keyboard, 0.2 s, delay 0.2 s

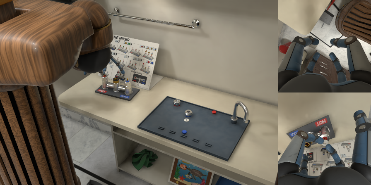R -284 942 1715, 0 100 0, 8 0 100, 16, tips 0 -17 163, 121 0 175, 0 19 164, -121 0 174. L -534 791 1472, 0 100 0, 77 0 -63, 60, tips 0 40 179, 39 0 179, 0 -40 179, -40 0 179. Base. Camera 1067, -3 54 84, 100 6 0

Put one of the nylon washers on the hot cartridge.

R> f3 x15 L> x1
